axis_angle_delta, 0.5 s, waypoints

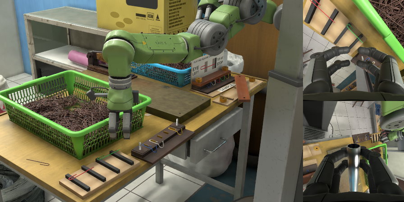R 225 145 279, -45 46 -77, -11 82 55, 0, tips 18 -7 146, 18 2 145, -18 4 145, -18 -4 145. L 47 574 91, 0 2 -100, 85 -53 -1, 16, tips 18 16 131, 18 -16 131, -18 -16 130, -18 16 131. Base. Camera -819 983 621, 79 -46 -41, -51 -86 -1

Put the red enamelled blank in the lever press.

right position: 0.0 0.2 0.2; rotation: -0.89 0.41 -0.19 0.2; thumb: -0.1 3.4 -2.3; index: 0.0 -4.0 -3.4; middle: 0.0 -4.1 -3.3; ring: 0.0 4.2 -3.4
left position: -2.4 13.4 -0.2; rotation: 0.12 -0.01 0.99 36.8; gripper: 1.6; thumb: 0.0 0.0 0.0; index: 0.0 0.0 0.0; middle: 0.0 0.0 0.0; ring: 0.0 0.0 0.0
base: 0.0 0.0 0.0
